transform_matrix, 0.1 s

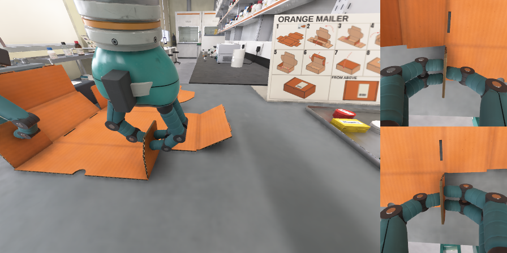R 361 63 46, 18 6 -98, -7 -99 -7, 0, tips 0 -9 130, 12 7 130, -12 7 131. L 379 309 44, 16 -3 -99, -8 -100 1, 0, tips 0 9 129, 12 -6 130, -12 -6 130. Base. Head 0 34. Camera 196 0 192, 83 0 -56, 0 -100 0
right matrix: 0.982 -0.069 0.176 0.361 -0.080 -0.995 0.060 0.063 0.171 -0.073 -0.983 0.046; gripper: 0.000; thumb: 0.000 -0.009 0.130; index: 0.012 0.007 0.130; middle: -0.012 0.007 0.131
left matrix: 0.983 -0.083 0.161 0.379 -0.079 -0.996 -0.028 0.309 0.163 0.015 -0.987 0.044; gripper: 0.000; thumb: 0.000 0.009 0.129; index: 0.012 -0.006 0.130; middle: -0.012 -0.006 0.130
base: 0.000 0.000 0.000
head: -0.001 0.600

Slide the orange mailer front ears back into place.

right matrix: 0.982 -0.069 0.176 0.361 -0.080 -0.995 0.060 0.064 0.171 -0.073 -0.983 0.046; thumb: 0.000 0.006 0.117; index: 0.012 -0.006 0.121; middle: -0.012 -0.006 0.121
left thumb: 0.000 -0.006 0.116; index: 0.012 0.005 0.121; middle: -0.012 0.006 0.122
head: 0.001 0.599
